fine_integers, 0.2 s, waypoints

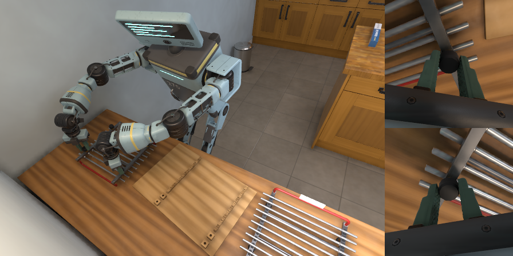R 660 -239 882, 0 0 -100, -74 67 0, 27. L 622 38 881, 0 0 -100, 43 90 0, 26. Base. Camera 811 745 1754, -50 -49 -71, -64 77 -8
66011,-23877,88209,-12670,28723,11,2687,62178,3848,88069,-7004,-30608,1,2567,0,0,0

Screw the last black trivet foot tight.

66011,-23876,88209,-11149,29346,9,0,62173,3880,88088,-8471,-30200,123,0,-12,11,-2
